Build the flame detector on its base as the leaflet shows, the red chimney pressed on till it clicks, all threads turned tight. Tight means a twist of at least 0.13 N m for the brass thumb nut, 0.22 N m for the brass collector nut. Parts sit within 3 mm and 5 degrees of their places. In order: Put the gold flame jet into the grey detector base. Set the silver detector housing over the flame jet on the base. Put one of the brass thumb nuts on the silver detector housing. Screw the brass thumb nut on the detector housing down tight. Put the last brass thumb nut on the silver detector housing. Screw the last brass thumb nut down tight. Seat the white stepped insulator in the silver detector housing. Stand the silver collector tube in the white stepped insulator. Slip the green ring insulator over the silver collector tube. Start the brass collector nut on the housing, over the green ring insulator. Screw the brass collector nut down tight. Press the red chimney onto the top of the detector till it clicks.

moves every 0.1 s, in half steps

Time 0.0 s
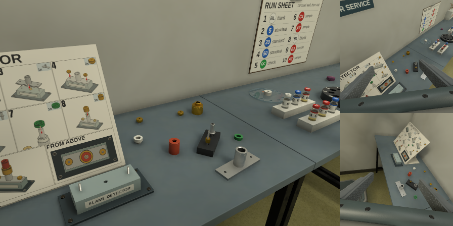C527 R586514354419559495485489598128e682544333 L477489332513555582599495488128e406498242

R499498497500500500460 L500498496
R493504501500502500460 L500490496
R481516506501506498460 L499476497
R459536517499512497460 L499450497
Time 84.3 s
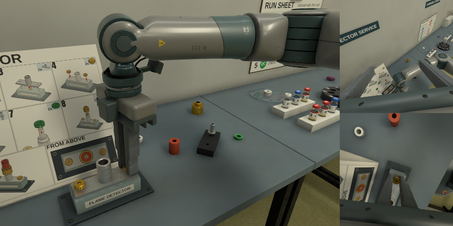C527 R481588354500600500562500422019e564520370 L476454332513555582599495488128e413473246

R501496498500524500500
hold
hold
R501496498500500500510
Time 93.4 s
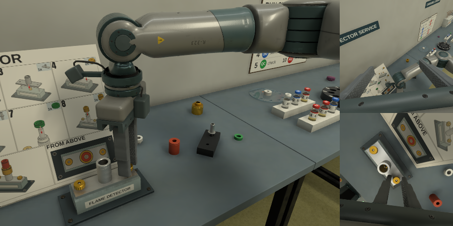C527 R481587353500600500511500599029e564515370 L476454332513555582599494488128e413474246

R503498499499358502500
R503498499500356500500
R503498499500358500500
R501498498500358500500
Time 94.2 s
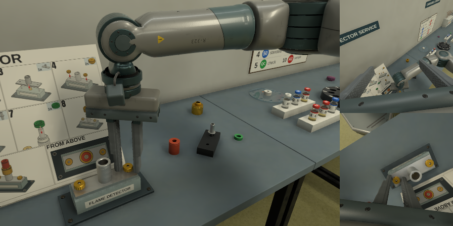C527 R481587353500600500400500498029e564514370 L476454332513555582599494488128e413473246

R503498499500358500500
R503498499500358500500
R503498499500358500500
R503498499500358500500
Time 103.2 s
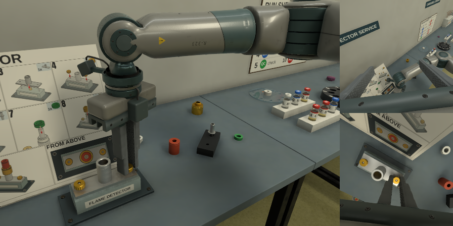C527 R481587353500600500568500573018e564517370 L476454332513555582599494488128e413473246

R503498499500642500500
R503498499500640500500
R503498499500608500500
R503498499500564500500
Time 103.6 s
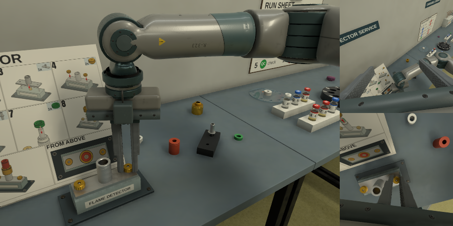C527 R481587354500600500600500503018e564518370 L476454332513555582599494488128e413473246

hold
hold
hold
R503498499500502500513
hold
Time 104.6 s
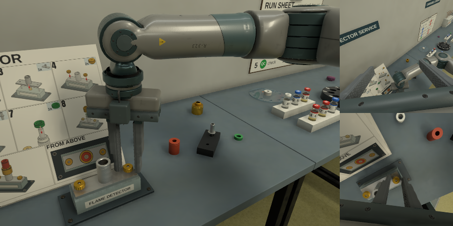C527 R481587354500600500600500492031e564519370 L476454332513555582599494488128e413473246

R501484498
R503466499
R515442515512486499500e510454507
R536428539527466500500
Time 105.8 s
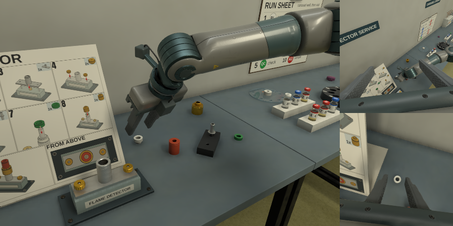C527 R481587396462582543575499567049e588515376 L476454332513555582599494488128e413473246

R486530536
R494518512
hold
R498500499502500501500
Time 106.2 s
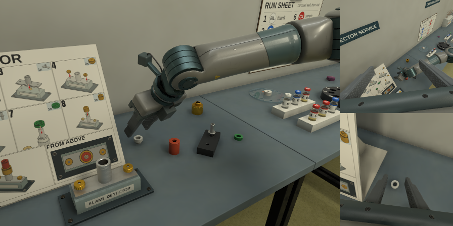C527 R479591399458580543572500569049e590518376 L476454332513555582599495488128e413473246

hold
R501498498
hold
R502504496
R503516495
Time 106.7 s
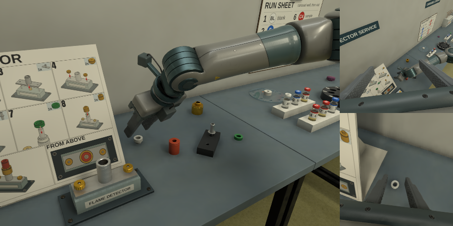C527 R479591399458580544572500569049e590519376 L476454332513555582599495488128e413473246

R503524495
R503528495
R502520496
hold
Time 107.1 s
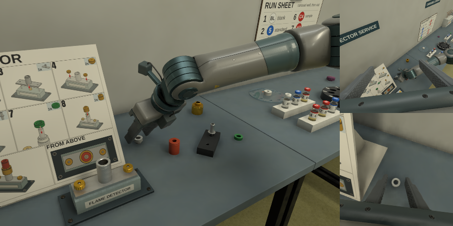C527 R479596398458580544572500569049e590521376 L476454332513555582599494488128e413473246

hold
hold
R501498498500500500460
R501498498500500500460
R501498498500500500460
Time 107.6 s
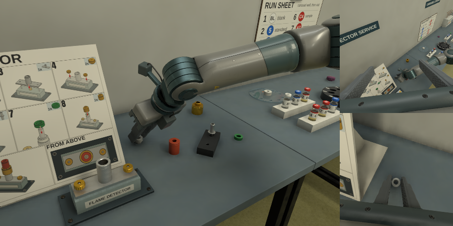C527 R479596398458580544572500569024e590522376 L476454332513555582599495488128e413473246

hold
R501492498
R501478498
R504460488
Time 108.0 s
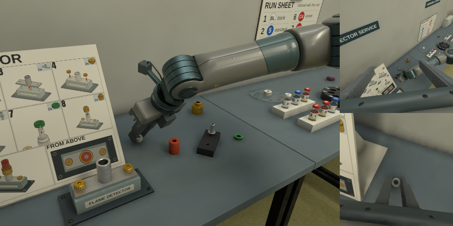C527 R479594398458580543572500569024e590521376 L476454332513555582599494488128e413473246

R508442459500496500500e511466506
R514434426500492500500e515466506
R519438395500488500500e513468505
R520448375500486500500e505476503
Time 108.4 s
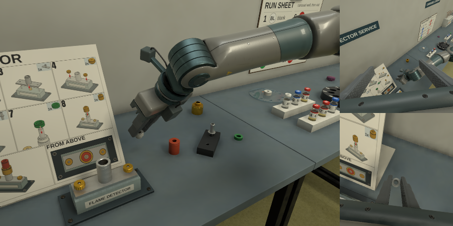C527 R482584385456579542568500573024e593516377 L476454332513555582599495488128e413473246

R514454365500482500500e493476501
R501454365500480500500
R476450368498480499500
R454448377498478499500
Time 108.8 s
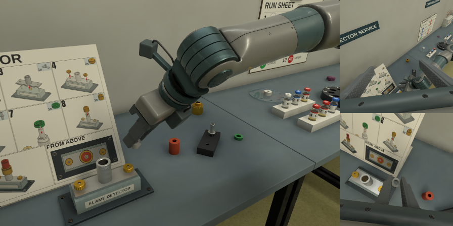C527 R481576363451579537560500580024e590512377 L476454332513555582599495488128e413474246

R430448391498478499500e414470487
R426458412500480500500e415470485
R442484438500486500500e435488486 Le500506504
R467506464500492500500
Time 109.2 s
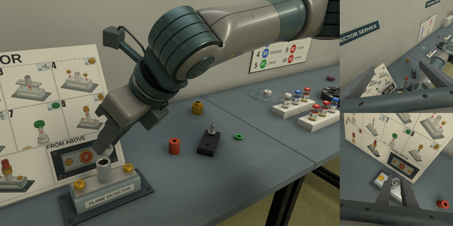C527 R469570349448580531551500586024e576507374 L476454331513555582599494488128e413474246

R488514485
R498508495499498502500
hold
R503498499
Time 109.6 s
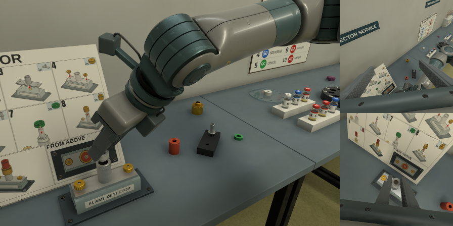C527 R468572348447580530550500587024e574509374 L476454332513555582599494488128e413474247

hold
hold
R500500500
R500502500
R501510498
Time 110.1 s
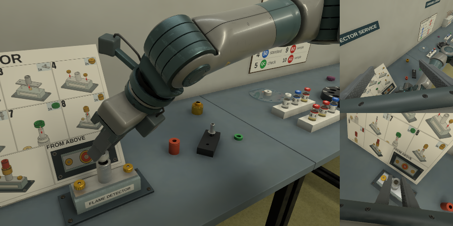C527 R468573348447580530550500587024e574509374 L476454332513555582599494488128e413474247

R503514499
R503512499
R503508499
R501506498
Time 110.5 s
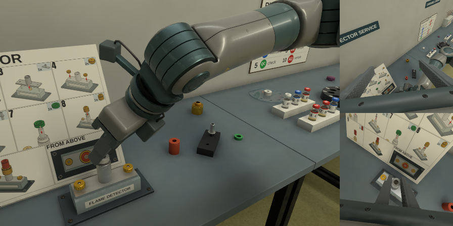C527 R468575348447580530550500587024e574511374 L476454332513555582599494488128e413474247

R501508498
hold
hold
hold
R503500499500500500513
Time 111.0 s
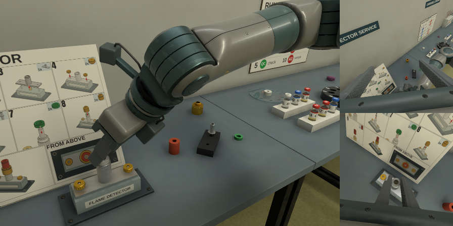C527 R468576348447579530550500587023e574512374 L476454332513555582599495488128e413474247

hold
hold
R501486498
R503468499
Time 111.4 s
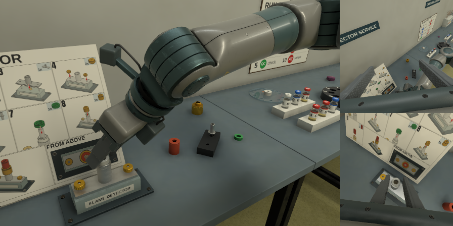C527 R468576348447580530550500587036e574512374 L476454332513555582599494488128e413474247

R515442510500504500500
R534422527500508500500e534446509
R563434553501516498500e559448513
R588464573501520498500e586472518
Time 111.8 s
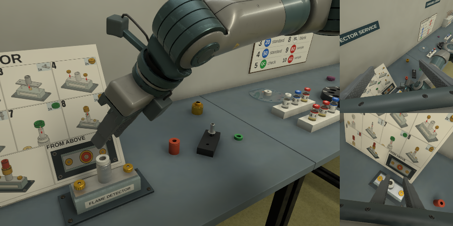C527 R473565352449579532554500584036e579504375 L476454332513555582599494488128e413474247

R607500590499526497500e604500516
R615516596498528499500e614510515
R615528596498528499500
R612524597498528499500
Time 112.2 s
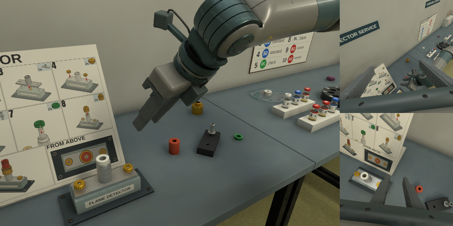C527 R491566368455580539566500575036e598504377 L476454332513555582599495488128e413474247

R613528595499528497500e606518499
R615528596499530497500e605514494
R615526596501530498500e600514489
R613526595501530498500e600516487
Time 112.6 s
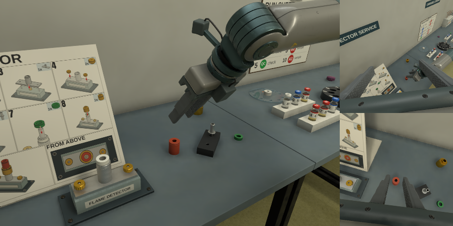C527 R510571385463581546578500563036e617507377 L476454332513555582599495488128e413474247

R612526592501528498500e592514483
R608528588498526499500e584508481
R585530570498522499500
R556536545
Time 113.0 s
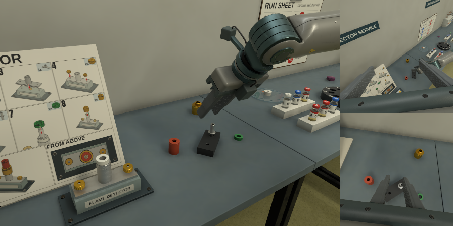C527 R529577400471581550587500550036e632509373 L477454332513555582599495488128e413474247

R526528520
hold
hold
hold
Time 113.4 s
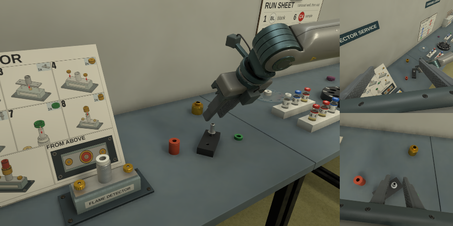C527 R532580403472582551588500548036e634511373 L476454332513555582599495488128e413474247

hold
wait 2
R497498496
hold
hold
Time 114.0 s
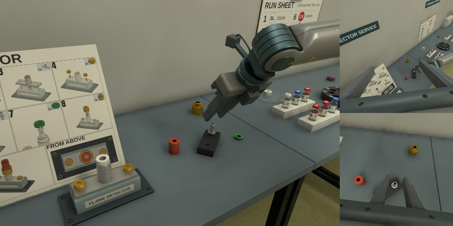C527 R532580403472582551588500548036e634511373 L476454332513555582599495488128e413474247

R499496497
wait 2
R500516496500502500500
R501532494
R499546493
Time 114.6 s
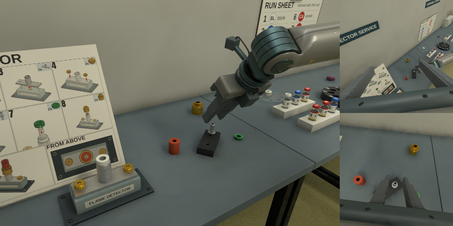C527 R532583403473582551588500547036e634512373 L476454332513555582599495488128e413474247

R498542495
R500530496
R500514496502500501464
hold
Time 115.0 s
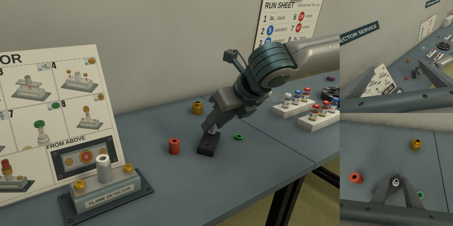C527 R531589402473582551588500547032e633516373 L476454332513555582599495488128e413474247

hold
hold
R499494497
R501478498
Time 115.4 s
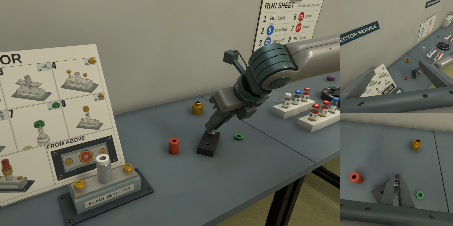C527 R531589402472581551588500547011e633516373 L476454332513555582599495488128e413474247

R499452497e495476502
R496412495e501454503
R488382489501496498500e493438505
R467372469501492498500
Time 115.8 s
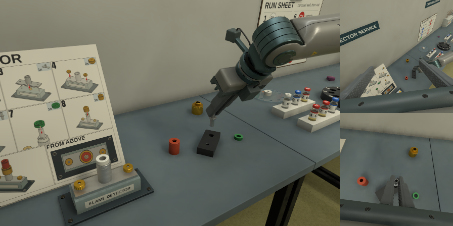C527 R531577402472581551588500547011e633510373 L477454332513555582599495488128e413474247

R438382445500484500500
R410416421500478500500
R392450405500472500500e400472518
R379478394500470500500e389484519
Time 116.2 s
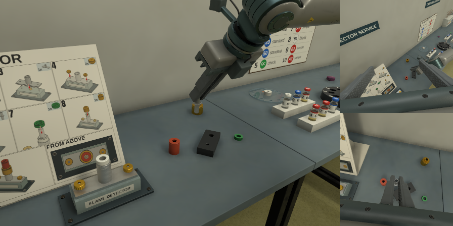C527 R515561388466581547581500559011e623502376 L476454332513555582599495488128e413474247

R375490389500468500500e380486514
R375494389500468500500e374496508
R375496389500468500500e376496503
R377496390499468502500e376500496
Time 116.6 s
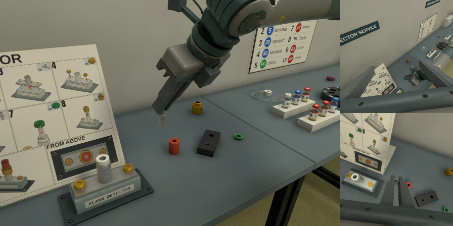C527 R494560370458581540568499573011e602500377 L476454332513555582599495488128e413474247

R377498390499468502500e377500490
R379496390499468502500e375502484
R386500395500470500500e382504479
R416512420500478500500e410516482
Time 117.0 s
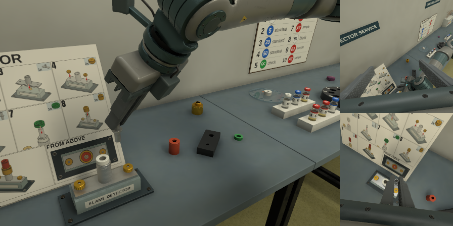C527 R473560352452582532554499584011e580499375 L476454332513555582599495488128e413473247

R449528451500486500500e444522486
R478524477
hold
hold
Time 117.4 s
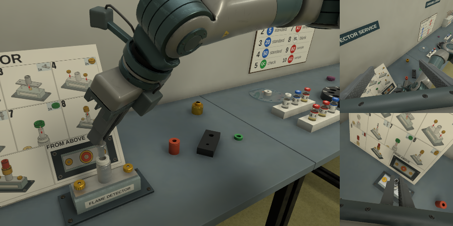C527 R468564348450582530551499586011e573502373 L476454332513555582599494488128e413474247

hold
hold
hold
hold
R504498502
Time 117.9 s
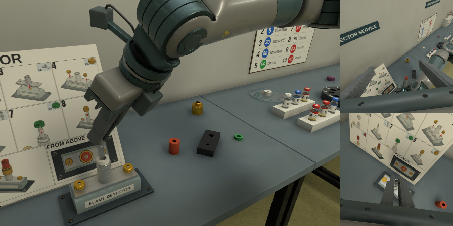C527 R468564348450582529551500586011e573502373 L476454332513555582599494488128e413474247

R505498503
hold
hold
hold
R502500496
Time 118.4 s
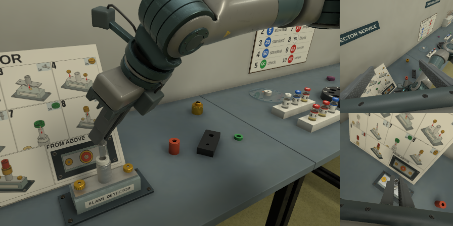C527 R469564348450582530551500586011e573502373 L476454332513555582599494488128e413474247

R502502496499498502500
R502508496
R503514499
R503520499
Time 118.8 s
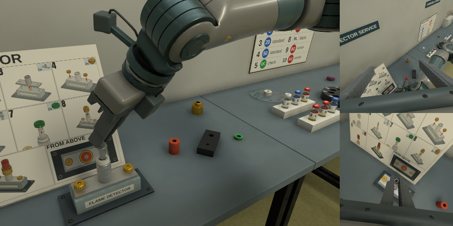C527 R469566348449581529550500587011e574504374 L476454332513555582599494488128e413474247

R503524499
R503526499
R501526498
R501520498
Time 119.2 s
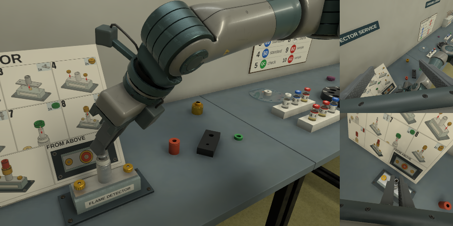C527 R469571348449581529550500587011e574507374 L476454332513555582599494488128e413474247

R503514499
R503508499
hold
hold
hold
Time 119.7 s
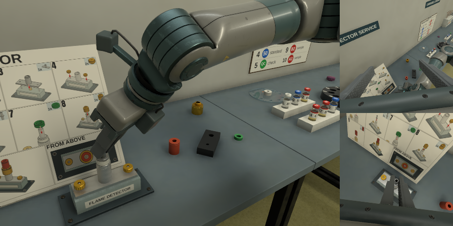C527 R469572348449581529550500587011e574509374 L476454332513555582599495488128e413474247

R503500499500500500512
hold
hold
R501498498
R502494496
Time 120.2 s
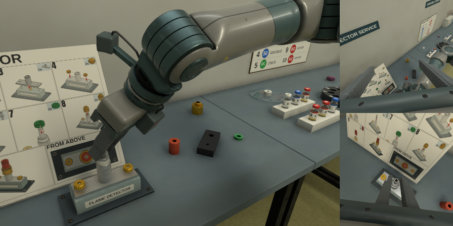C527 R469572348449581529550500587023e574509374 L476454332513555582599494488128e413474247

R502480496
R503458499e498470499
R509422505500502500500e507444499
R522396514500506500500e521426502
